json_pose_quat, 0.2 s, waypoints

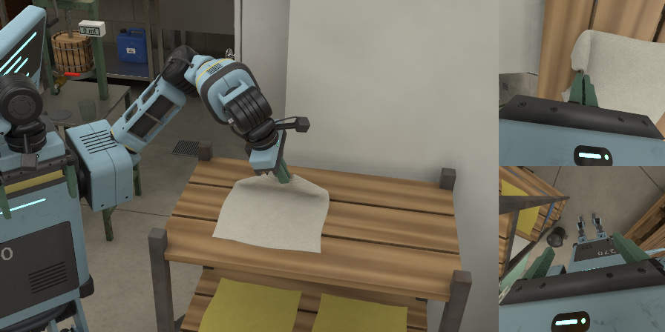R 295 38 1425, 0 0 -100, 0 -100 0, 110. L 393 523 1362, 0 45 -89, 66 -67 -34, 2. Camera 1260 -143 2078, -70 47 -54, 55 84 1
{"right": {"position": [0.295, 0.038, 1.425], "rotation": [0.000, 1.000, 0.000, -0.002], "gripper": 0.110}, "left": {"position": [0.393, 0.523, 1.362], "rotation": [0.216, -0.911, -0.343, -0.080], "gripper": 0.002}}

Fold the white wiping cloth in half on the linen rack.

{"right": {"position": [0.297, 0.037, 1.424], "rotation": [0.000, 1.000, 0.000, -0.003]}, "left": {"position": [0.394, 0.522, 1.361], "gripper": 0.004}}
